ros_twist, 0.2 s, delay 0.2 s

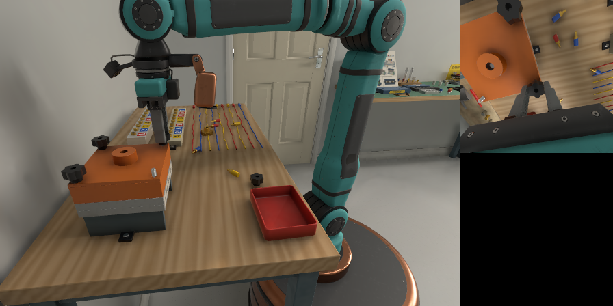R 494 262 147, 0 0 -100, 21 -98 0, 30. Camera 273 731 349, 14 -88 -45, -99 -15 -1

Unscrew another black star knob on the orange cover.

twist: {linear: {x: 0.000, y: 0.000, z: 0.000}, angular: {x: 0.00, y: 0.00, z: 0.00}}
gripper: {position: 0.000}
